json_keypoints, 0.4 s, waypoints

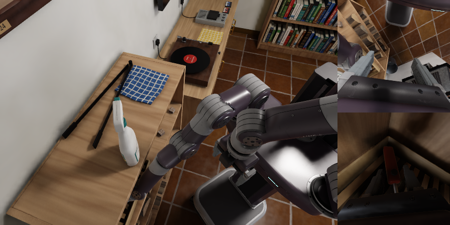R 704 -277 59, 76 -38 -54, -18 -90 39, 48. L 286 -33 435, 0 0 -100, 0 100 0, 94. Camera 553 68 1032, -30 -50 -82, -85 53 -1
{"right": {"points": [613.2, -231.4, 123.4, 709.9, -246.1, 45.9, 697.8, -307.7, 72.5]}, "left": {"points": [285.9, -33.1, 554.6, 285.9, 24.0, 434.6, 285.9, -90.0, 434.5]}}

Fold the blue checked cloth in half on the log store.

{"right": {"points": [487.7, -212.8, 161.0, 570.9, -251.5, 76.6, 557.7, -305.6, 115.8]}, "left": {"points": [285.4, -32.9, 554.7, 285.5, 24.2, 434.7, 285.5, -89.8, 434.6]}}
